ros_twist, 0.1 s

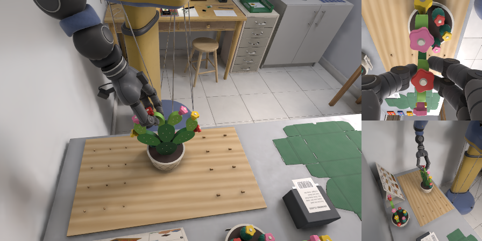R 239 -749 292, 40 16 -90, -35 94 1, 10, tips 0 -16 176, 15 17 178, -15 17 178. Base. Camera 411 -1126 740, -15 65 -75, 96 28 4

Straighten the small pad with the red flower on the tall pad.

twist: {linear: {x: 0.000, y: 0.000, z: 0.000}, angular: {x: 0.01, y: 0.01, z: 0.22}}
gripper: {position: 0.000}
thumb: {thumb_x: 0.000, thumb_y: 0.000, thumb_z: 0.000}
index: {index_x: 0.000, index_y: 0.000, index_z: 0.000}
middle: {middle_x: 0.000, middle_y: 0.000, middle_z: 0.000}
cmd_vel: {linear: {x: 0.000, y: 0.000}, angular: {z: 0.00}}
